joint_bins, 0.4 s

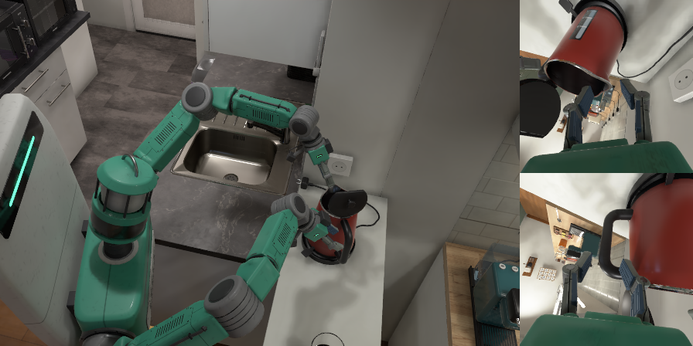R joints 126 -3 66 73 87 63 -102, 648 57 368, 72 2 -70, -3 100 0, 46. L joints 134 33 55 74 -52 -63 36, 658 257 413, 41 -28 -87, -1 95 -31, 45. Torso joints 414. Base. Camera 281 -733 1480, 11 69 -72, 99 -10 5

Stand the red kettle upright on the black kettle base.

148 136 139 147 139 142 133 102 163 161 119 184 120 126 148 99 127 128 128 128
